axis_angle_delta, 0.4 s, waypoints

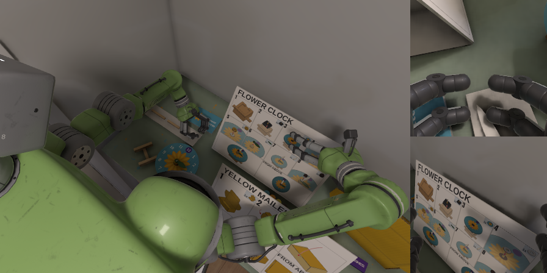R 460 -418 360, 74 35 -57, 43 -90 0, 126, tips 18 -74 147, 18 74 147, -18 74 147, -18 -74 147. L 516 -18 21, -33 -58 -74, -87 50 0, 16, tips 18 16 131, 18 -16 131, -18 -16 131, -18 16 131. Base. Camera 39 -274 991, 43 21 -88, 40 -92 -2

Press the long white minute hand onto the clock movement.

right position: 0.0 0.0 0.0; index: 0.0 0.0 0.0; middle: 0.0 0.0 0.0
left position: 0.0 0.2 0.9; rotation: 0.75 -0.67 0.02 0.8; gripper: 1.9; thumb: 0.0 0.2 0.0; index: 0.0 -0.2 0.0; middle: 0.0 -0.2 0.0; ring: 0.0 0.2 0.0
base: 0.0 0.0 0.0
